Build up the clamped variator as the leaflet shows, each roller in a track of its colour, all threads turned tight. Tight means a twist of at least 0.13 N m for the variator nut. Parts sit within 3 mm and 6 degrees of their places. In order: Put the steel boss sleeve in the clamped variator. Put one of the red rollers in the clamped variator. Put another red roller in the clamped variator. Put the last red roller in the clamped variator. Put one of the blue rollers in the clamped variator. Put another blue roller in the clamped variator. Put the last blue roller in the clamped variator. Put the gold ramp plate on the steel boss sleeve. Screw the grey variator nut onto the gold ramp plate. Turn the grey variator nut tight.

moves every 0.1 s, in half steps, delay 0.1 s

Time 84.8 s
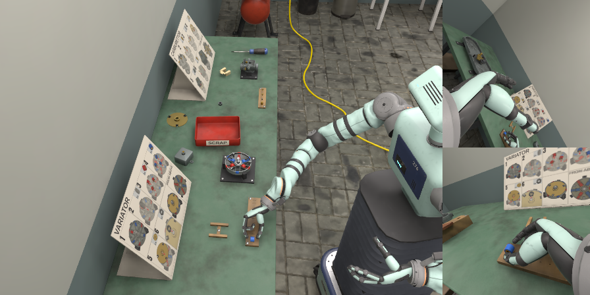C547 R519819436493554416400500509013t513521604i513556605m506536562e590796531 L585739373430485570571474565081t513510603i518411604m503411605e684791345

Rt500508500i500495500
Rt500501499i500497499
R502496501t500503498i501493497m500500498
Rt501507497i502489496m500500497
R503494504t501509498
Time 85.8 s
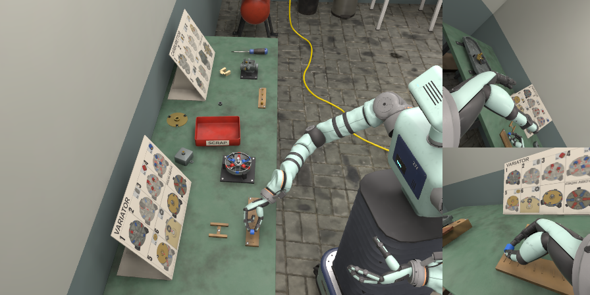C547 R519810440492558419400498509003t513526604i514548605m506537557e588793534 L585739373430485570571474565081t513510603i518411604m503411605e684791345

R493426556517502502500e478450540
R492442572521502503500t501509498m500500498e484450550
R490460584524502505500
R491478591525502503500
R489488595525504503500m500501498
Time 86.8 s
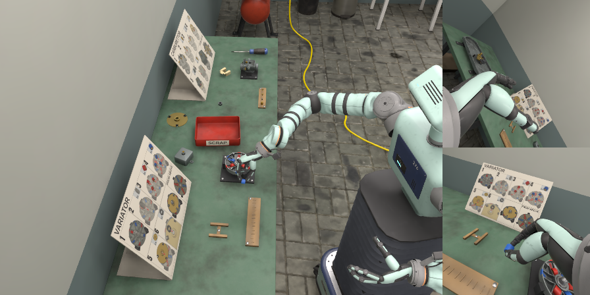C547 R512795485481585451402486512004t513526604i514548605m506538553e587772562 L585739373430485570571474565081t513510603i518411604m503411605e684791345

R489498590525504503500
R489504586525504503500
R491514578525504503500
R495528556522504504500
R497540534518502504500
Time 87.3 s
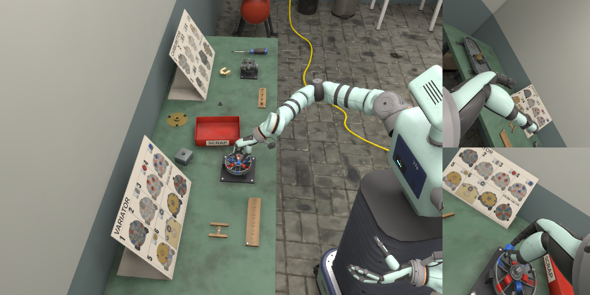C547 R509798509477594473403479512004t513526604i514548605m506538553e592765573 L585739373430485570571474565081t513510603i518411604m503411605e684791345

R498544517514502503500
R501536507511502501500
R502518501
R503504499502500501500
hold
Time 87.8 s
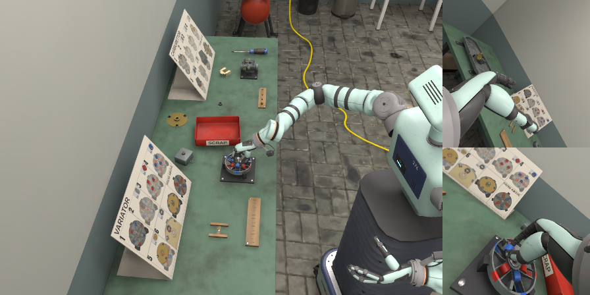C547 R508808513475595483403477510004t513526604i514548605m506538553e593769572 L585739373430485570571474565081t513510603i518411604m503411605e684791345

hold
R502496501
hold
R502500501t502510497
R501504498
R503508499
R507510499
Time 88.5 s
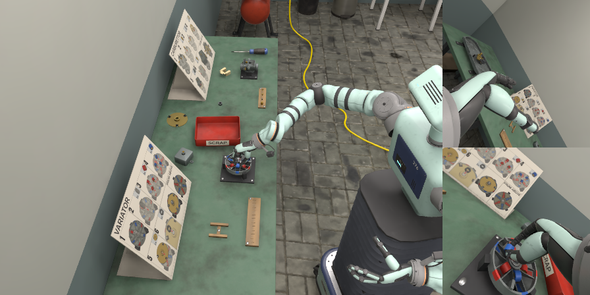C547 R508808512475595483403476510004t513526604i514548605m506538553e593770572 L585739373430485570571474565081t513510603i518411604m503411605e684791345

R504508500499502493500
R496508503498502481500
R493506501497500474500
R493504501498498477500
R497500501498500486500
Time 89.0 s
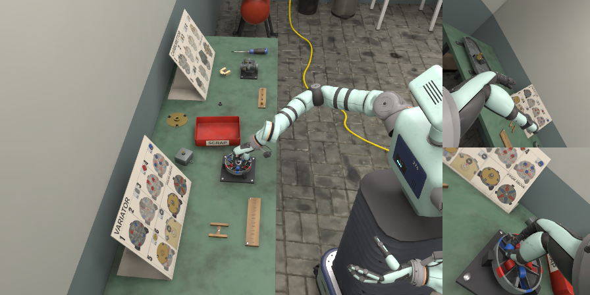C547 R508812512487598482401489511004t513526604i514548605m506538553e591769570 L585739373430485570571474565081t513510603i518411604m503411605e684791345

hold
hold
R502498501t501507498i501494498
Rt500502499i500498499
Rt500499500i500501500
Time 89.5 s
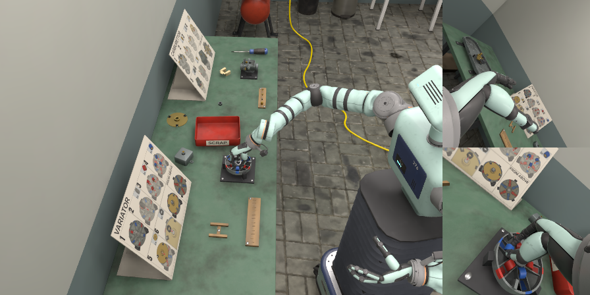C547 R508812512493598481401495511004t513526604i514548605m506538553e590768569 L585739373430485570571474565081t513510603i518411604m503411605e684791345

R502494501t500499500i500501500
R502488501t500498500i500502500
R502480501t500498500i500502500e497486501
R501470503496502500500t500494500i500507500m500500501e497482505
R499460502490504502500t500489500i500513500m500500502
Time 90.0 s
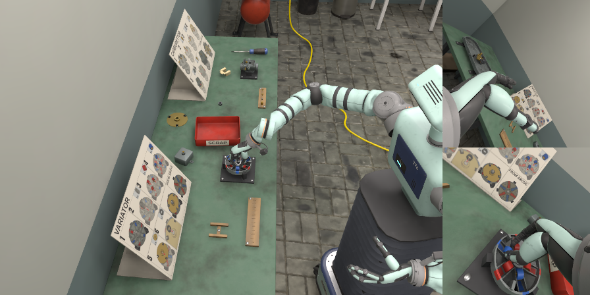C547 R508809512493598481401495512008t513524604i513551605m506538553e589766569 L585738373430485570571474565081t513510603i518411604m503411605e684791345

R496452503484508506500t500484500i500517500m500498506
R490446506479512507500t500482500i500519500m499499507
R485458508476516508500t500484500i500516500m499499506
R480474508473518509500t500491500m500500504
R479486507471518510500
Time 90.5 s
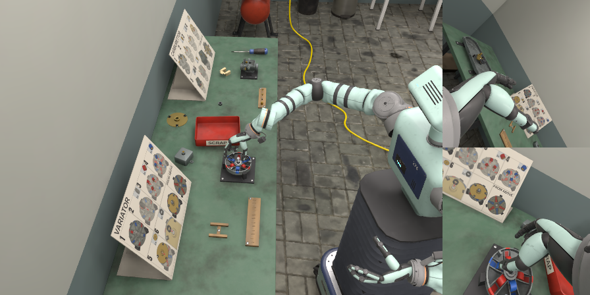C547 R504798513484592465403493524041t513502604i513575605m505536560e591763572 L585739373430485570571474565081t513510603i518411604m503411605e684791345

R477492507471516510500m500500502
R476498508471516510500
R476500508471518510500i499501500
R477498507471518510500
R474500507471518510500
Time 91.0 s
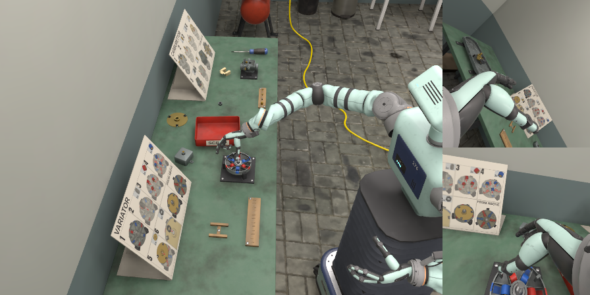C547 R497797514469577444409494541044t513500604i513578605m505536562e593769572 L585739373430485570571474565081t513510603i518411604m503411605e684791345

R470500507472518511500
R468500507473518509500
R461500508473516509500
R458500509478514509500
R475498506488508505500
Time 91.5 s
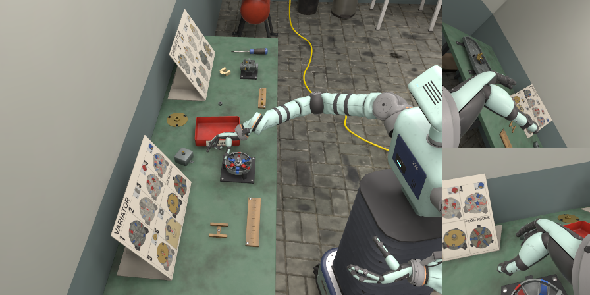C547 R486797516454557432417499556045t513500604i512579605m505536563e592777567 L585739373430485570571474565081t513510603i518411604m503411605e684791345

hold
R502496501
hold
hold
B501495500
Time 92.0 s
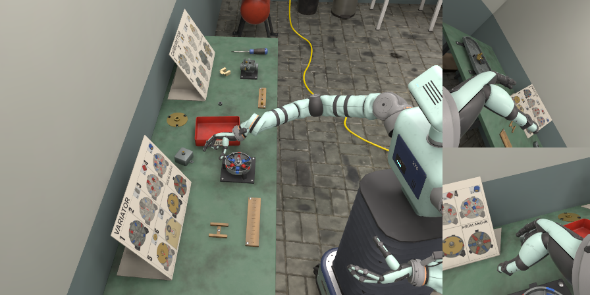C547 R484797516451554432419500558045t513500604i512579605m505536563e591779565 L585739374430485570571474565081t513510603i518411604m503411605e684791345

B504486500
B507477500
B510468500
B512460499
B514452499
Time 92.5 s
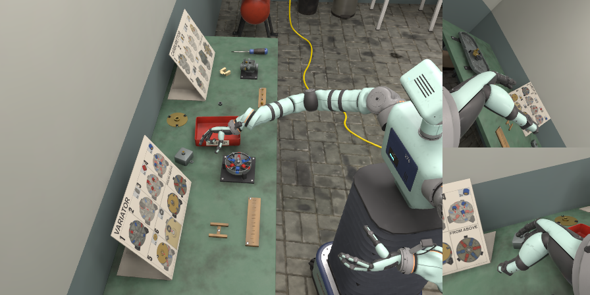C547 R478797527451554432419500558045t513500604i512579605m505536563e587778574 L580739384430485570571474565081t513510603i518411604m503411605e679791354

B515447500
B517442500
B518439499
B518437499
B519436500
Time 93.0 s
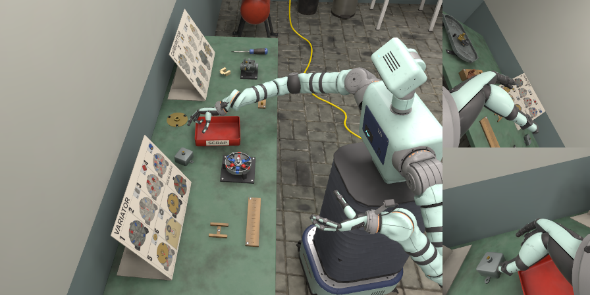C547 R464797558451555432419500558045t513500604i512579605m505536563e573779602 L565739415430485570571474565081t513510603i518411604m503411605e665791382

B519438500
B517441499
B516445499
B514450500
B512457500
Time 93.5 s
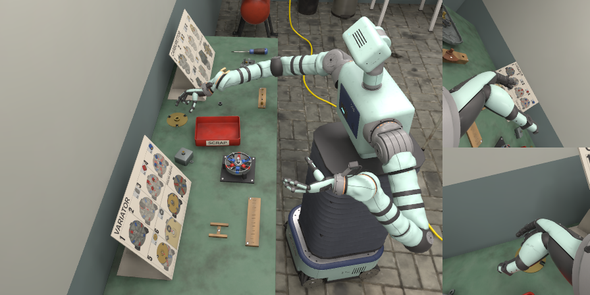C547 R449797590451554432419500558045t513500604i512579605m505536563e558779634 L550738447431486571571475565081t513510603i518411604m503411605e650791414

B510465499
B508474499
B505483500
B502492500
hold
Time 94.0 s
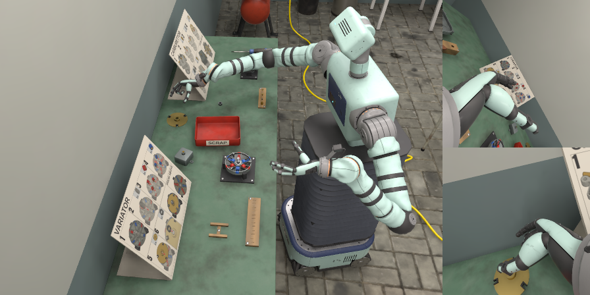C547 R442797605451554432419500558045t513500604i512579605m505536563e551779651 L543738461431486571571474565081t513510603i518411604m503411605e642791431

hold
hold
hold
hold
hold
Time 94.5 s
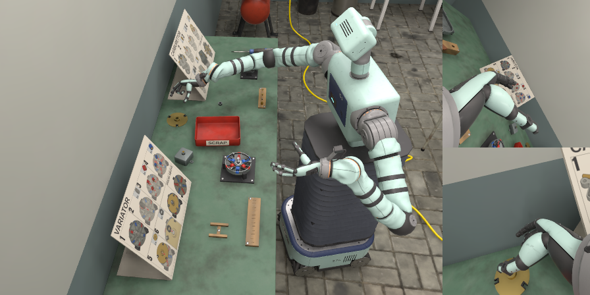C547 R443797604451554432419500559045t513500604i512579605m505536563e551779652 L543739460431485571572474565081t513510603i518411604m503411605e642791431

hold
hold
R503512499
R504532497
R502546496
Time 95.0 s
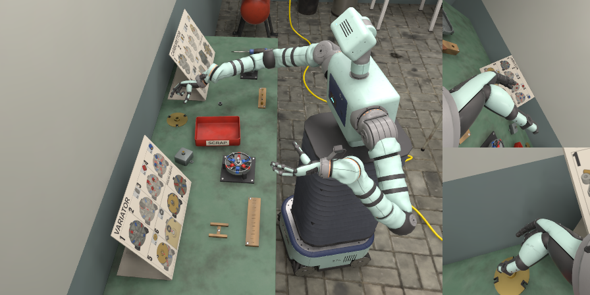C547 R443799604451554432419500558045t513500604i512579605m505536563e551779651 L544739460431485571572474565081t513510603i518411604m503411605e642791431

R502552496
R504550495
R504546495
R504538497
R504530497
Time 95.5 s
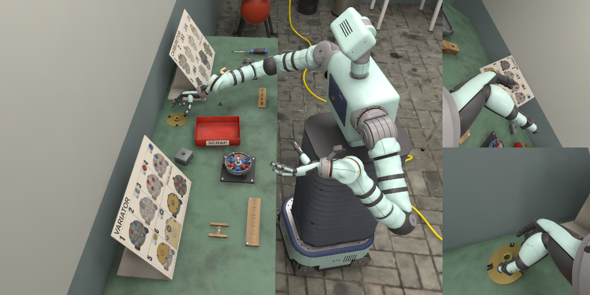C547 R443814602451554432419500558045t513500604i512579605m505536563e552786647 L544739461431485571572474565081t513510603i518411604m503411605e642791431

R503516499
hold
hold
hold
R493506492t499506500i500494500
R484518483t499512500i500488500
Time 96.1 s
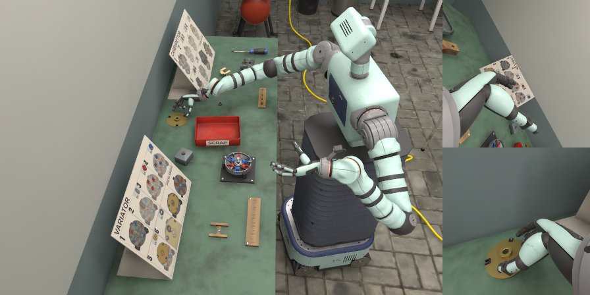C547 R443817602451554432419500559045t513500604i512579605m505536563e553788645 L544739461431485571572474565081t513510603i518411604m503411605e642791431

R485520481t500512500i500487500
R489516486t500510500i500488500
Rt500509500i500488500
R503498499t500509500i500488500
Rt500508500i500488500
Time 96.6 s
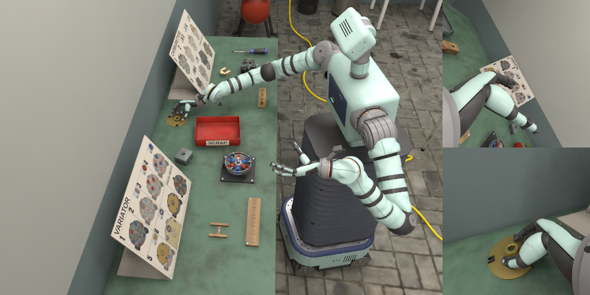C547 R439822598451554432419500558023t512514604i512562605m505536562e549789639 L543739460431485571572474565081t513510603i518411604m503411605e642791431

Rt501510500i501489500
Rt500503500i500498499
Rt501504499i501494498m500500499
Rt501510497i502489496m500500497
R502494501t501513496i502485495
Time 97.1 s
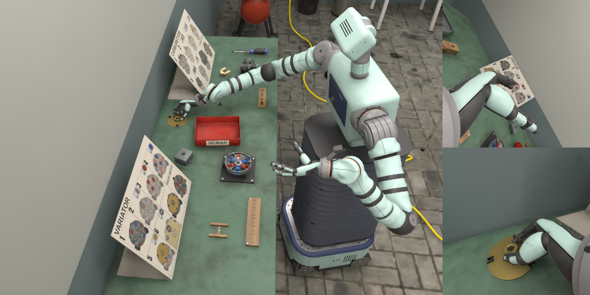C547 R440822598451554432419500559014t512519605i512556606m505536562e550789639 L544739461431485571572474565081t513510603i518411604m503411605e642791431

R503480499500496500500i502486496m500500497
R504460495500492500500t501514497i502485496m500500497
R508438493499488502500e491458533
R513422491499484502500t502515497m500500497e490444539
R522414482500478500500e490438539
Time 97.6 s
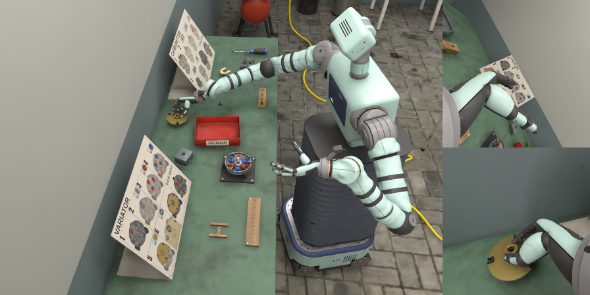C547 R440815597454554429416500554013t512519604i513554606m505536558e548784643 L543739461431485571572474565081t513510603i518411604m503411605e642791431

R531416468500472500500e491436536
R542436454500466500500t502514496m500500498e493446528
R553456441499464497500
R559476433499464497500
R564490429500462500500m500501498
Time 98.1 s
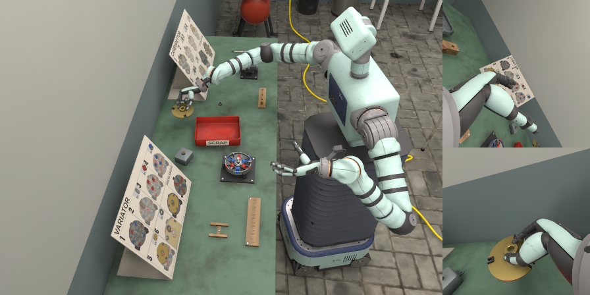C547 R450797586475555420405500530013t512520604i513554606m505536555e547770652 L543739461431485571572474565081t513510603i518411604m503411605e642791431

R564494427499462502500
R565494425500464500500
R565494425500464500500
R565494425498462499500
R565494425498464499500
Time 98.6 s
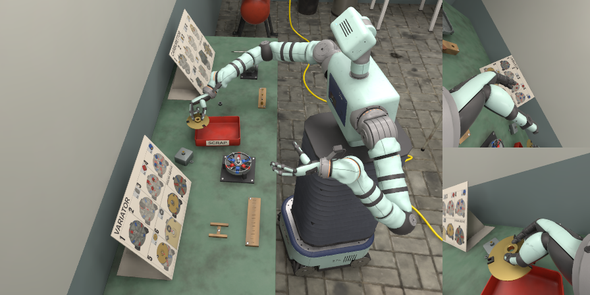C547 R468796566503555416400500496014t512520604i513554606m505537553e546769651 L543739461431485571572474565081t513510603i518411604m503411605e642791431

R564494424500464500500
R564494424500464500500
R564496424500464500500
R563498426500464500500t503515496
R563498426498464499500
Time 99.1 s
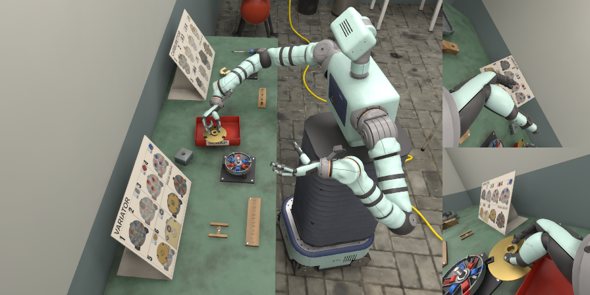C547 R486796545531555422407500463014t512520604i513554606m505537553e543774643 L543739460431485571572474565081t513510603i518411604m503411605e642791431

R561502430498468499500
R556506436500472500500
R549510444500474500500
R543514452500478500500
R534514463500484500500t502514497
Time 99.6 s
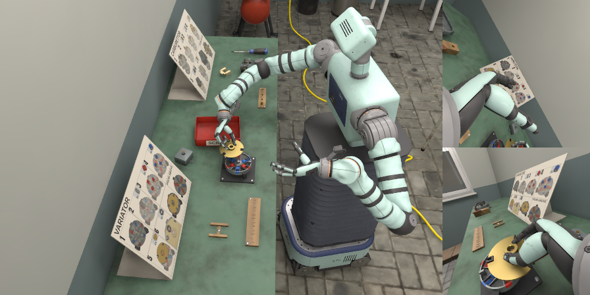C547 R502798526553555435422500437013t513520604i513554606m505537553e540779629 L543739460431485571572474565081t513510603i518411604m503411605e642791431

R527510473500488500500
R516504486
hold
hold
hold
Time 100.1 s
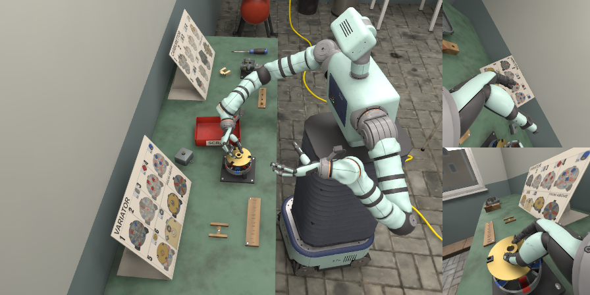C547 R508802519559555440429500430014t513520604i513554606m505537553e540781623 L544739460431485571572474565081t513510603i518411604m503411605e642791431

R501498503
R501504503497498501500
R502506501
R502508501497498501500
R501508503
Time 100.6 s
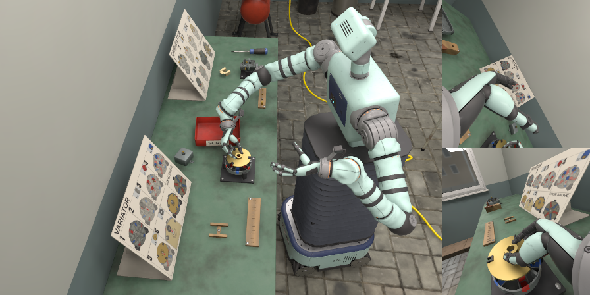C547 R508803519559554440429499429014t513520604i513554606m505537553e540783623 L543739460431485571572474565081t513510603i518411604m503411605e642791431

R501506503497498501500
R501506503
R501508503497498501500
R501508503
R501506503500498500500
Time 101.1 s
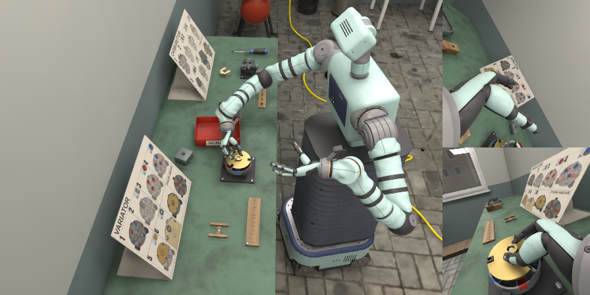C547 R508806519560553440431497428014t513520604i513554606m505537553e542785621 L544739460431485571572474565081t513510603i518411604m503411605e642791431

R502506501
R502506501
R501508503
R501508503
R503506504
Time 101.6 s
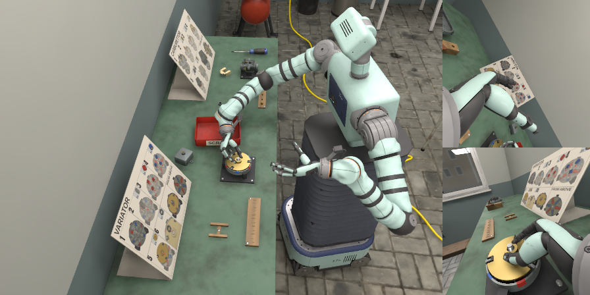C547 R508809519561553441431497427014t513520604i513554606m505537553e542787620 L544739460431485571572474565081t513510603i518411604m503411605e642791431

hold
hold
Rt500514496
R502498501t500511498i502489497
Rt500504499i501496499
Rt500499500i500501500
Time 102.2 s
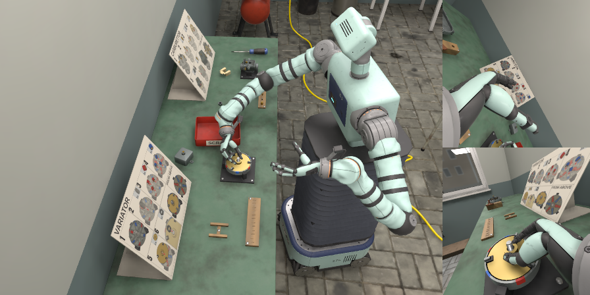C547 R508810519561553441431497427014t513519604i513554606m505537553e543788620 L544739460431485571572474565081t513510603i518411604m503411605e642791431

Rt500499500
Rt500498500i500502500
R501492503t500498500i500502500
R503486504502500501500t500495500i500507500m500500501
R504468502507504503500t500490500i500512500m500499505
R502450505512508508500t500486500i500516499m500499506e476450526
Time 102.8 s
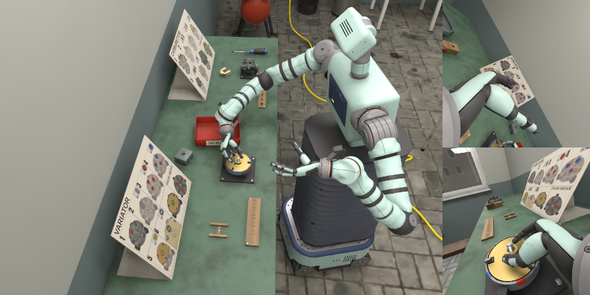C547 R508809519560555441431498428021t513515605i513560606m505537553e542787620 L543739460431485571572474565081t513510603i518411604m503411605e642791431

R499442524519514511500i500513499m500499506
R497444547525516512500t500495500m500500505
R493460574525516512500i500503500
R489478592525516512500
R487488600525514512500
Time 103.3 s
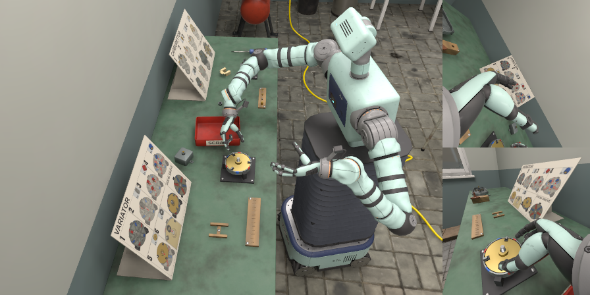C547 R506797532545572447421503439039t513504605i513575605m505536561e537768634 L544739460431485571572474565081t513510603i518411604m503411605e642791431

R487494600525514512500m500500501
R485496599525514512500
R485496599523512511500
R487496600523514511500
R486496602525514512500
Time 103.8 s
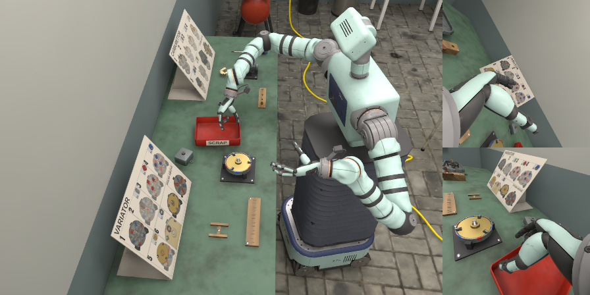C547 R501797560528587460413506452039t513504605i513575605m505536562e544756652 L544739460431485571572474565081t513510603i518411604m503411605e642791431

R486496602525514512500
R487498600524514510500
R485500599524514510500
R485502599525514512500
R487510596523514511500
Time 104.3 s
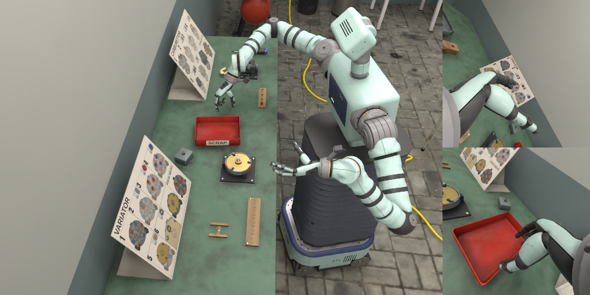C547 R496797588513597478406505466039t513504605i513575605m505536563e554747665 L544739461431485571572474565081t513510603i518411604m503411605e642791431

R488520594522512510500
R488534590518510509500
R487546581516510508500
R490550571514508507500
R492548558511506505500
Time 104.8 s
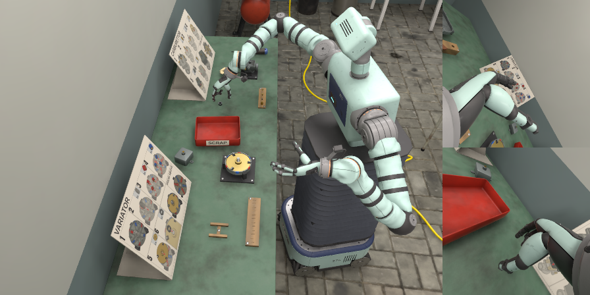C547 R492806613503600494403501477039t513504605i513575605m505536563e563745673 L544739461431485571572474565081t513510603i518411604m503411605e642791431

R494540548507504503500
R498532537505504503500
R498516521
hold
R502496501502500501500
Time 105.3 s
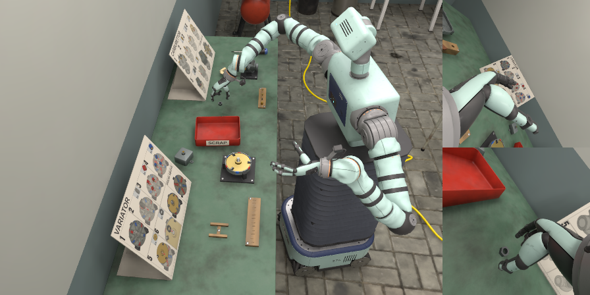C547 R490815623500600499402500480039t513504605i513575605m505536563e566748674 L544739461431485571572474565081t513510603i518411604m503411605e642791431

R503496499
hold
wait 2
R501498498
hold
hold
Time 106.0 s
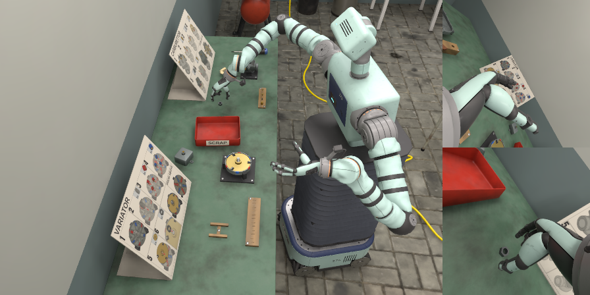C547 R490816623500600500402500480039t513504605i513575605m505536563e566748674 L544739461431485571572474565081t513510603i518411604m503411605e642791431

R503496499
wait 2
R501510503500514500500t499504500i500495500
R500524504500526500500t499510500i500489500
R501528503499520502500t500511500i500488500
R502524501t500510500i500488500
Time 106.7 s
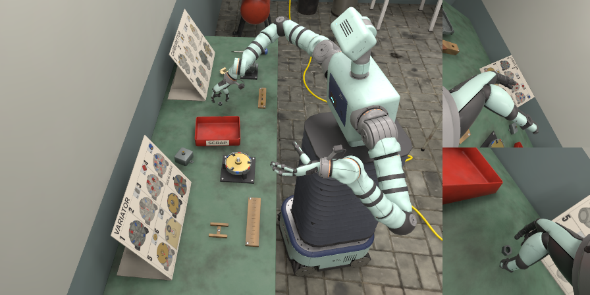C547 R490819623500600500400500492030t512509605i513568605m505536563e565750674 L544739461431485571572474565081t513510603i518411604m503411605e642791431

R502514501500502500500t500509500i500488500
Rt500508500i500488500
Rt500510500i501488500
Rt500511500i501494500
Rt500502499i500496499
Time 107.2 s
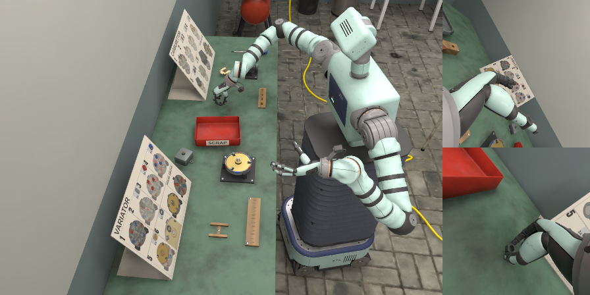C547 R490822623500600500400500494009t513522605i513551606m505536563e564753673 L544739461431485571572474565081t513510603i518411604m503411605e642791431

Rt501505498i501493497m500500499
Rt501508497i502488496m500500497
R503494499t501511497
R504478497500494500500m500500497
R503460493500488500500t501511497m500500497
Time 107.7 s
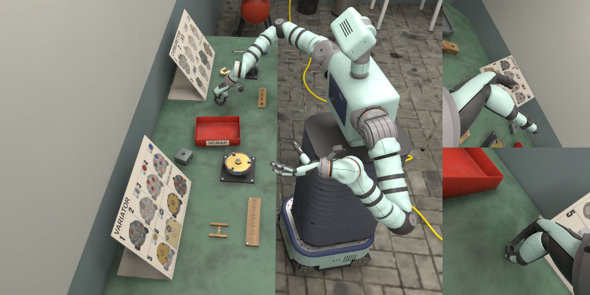C547 R490821623500600500400500493008t513523604i513550605m505536560e564752673 L543739461431485571572474565081t513510603i518411604m503411605e642791431

R504440487500482500500
R506426483500476500500i501489496m500500497
R508422475500470500500e505460503
R509426464500466500500e499462497
R509444453500466500500m500500498
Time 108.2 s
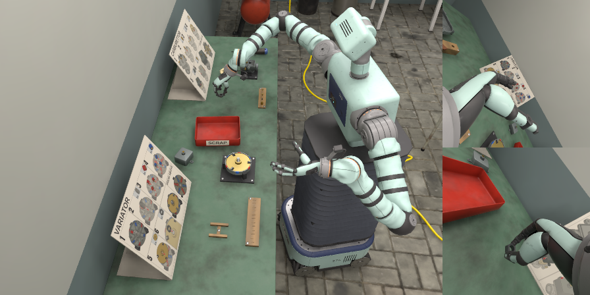C547 R491804618499600500404499471008t513523604i513550605m505537556e566743674 L544739461431485571572474565081t513510603i518411604m503411605e642791431

R510460443500464500500
R513476437498464499500
R514486434498464499500m500501498
R514494429500464500500
R514498429500466500500
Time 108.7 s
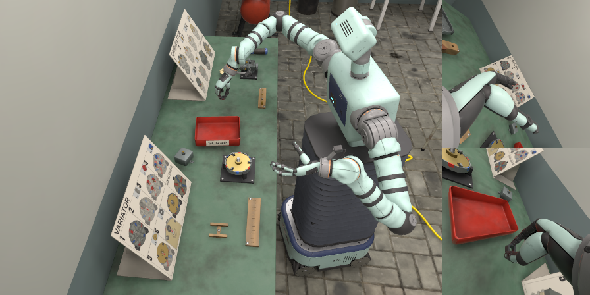C547 R494796601500600500420500440008t513523604i513550605m506537554e561742671 L543739461431485571572474565081t513510603i518411604m503411605e642791431

R515498427500466500500
R517496428500464500500
R514496429498464499500
R514498429498466499500
R514498429500466500500
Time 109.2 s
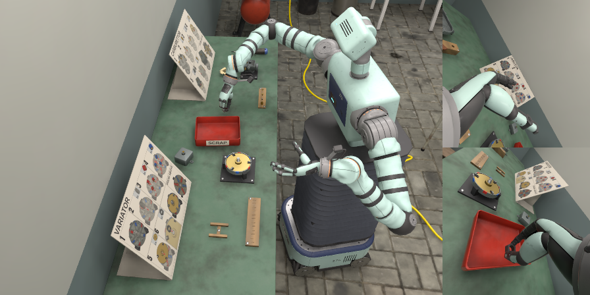C547 R498797581500600500445500417008t513523604i513550605m506538553e551747663 L544739461431485571572474565081t513510603i518411604m503411605e642791431

R514496429500464500500
R516496430500464500500
R516496430499464502500
R514498429497466501500
R514496429498466499500
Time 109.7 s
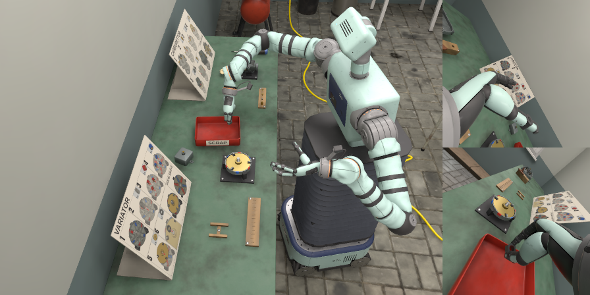C547 R501797560500600500477500403008t513523604i513550605m506538553e541752649 L543739460431485571572474565081t513510603i518411604m503411605e642791431

R514496429500464500500
R514498429499464502500
R516498430499466502500
R515498432500466500500
R515502432500466500500
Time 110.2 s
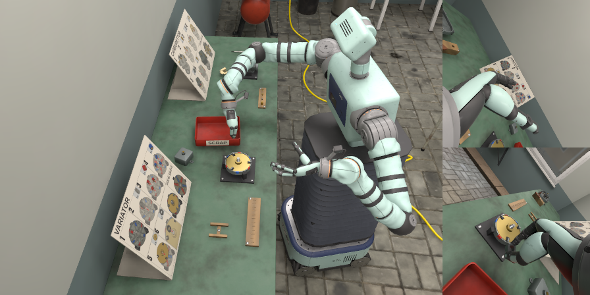C547 R505797540500600500511500401008t513523604i513550605m506538553e533756630 L543739460431485571572474565081t513510603i518411604m503411605e642791431

R514506434499466502500
R515510438499466502500
R512514444499468502500
R510514452499474502500
R510512465499480502500
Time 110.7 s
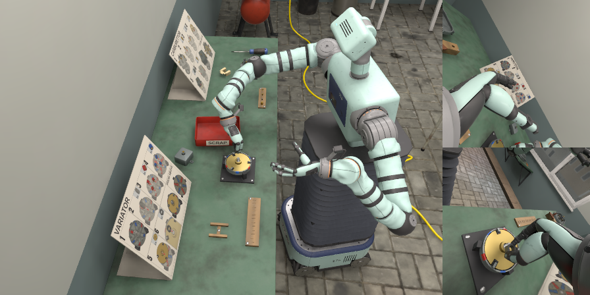C547 R508800522500600500542500409008t513523604i513550605m506538553e531759607 L544739460431485571572474565081t513510603i518411604m503411605e642791431

R508506484499488502500
hold
R501496503
hold
hold
